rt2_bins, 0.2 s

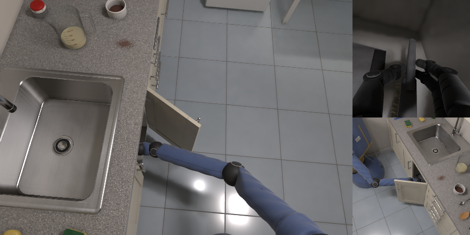R 1064 -4 278, 74 29 -61, 54 -80 28, 17, tips 0 -23 176, 15 20 177, -15 14 178. Camera 460 68 1859, 27 -27 -92, -65 -76 3

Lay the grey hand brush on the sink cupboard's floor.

0 148 137 113 127 130 132 251 128 128 128 128 128 128 128 128 128
